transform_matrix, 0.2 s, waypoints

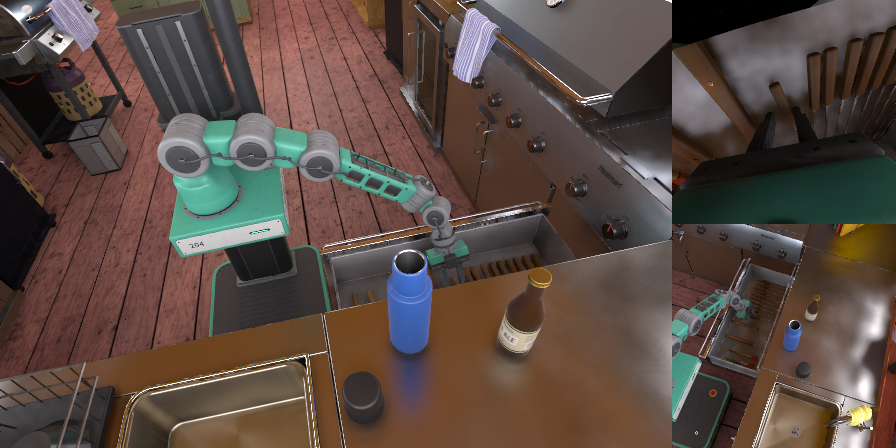R 270 625 496, 39 14 -91, 1 99 16, 31. Camera 904 281 1523, -70 3 -71, 17 98 -13
matrix: -0.920 0.009 0.392 0.270 0.070 0.988 0.141 0.625 -0.386 0.157 -0.909 0.496; gripper: 0.031

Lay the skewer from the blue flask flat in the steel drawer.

matrix: -0.920 0.009 0.392 0.270 0.070 0.987 0.142 0.625 -0.385 0.158 -0.909 0.514
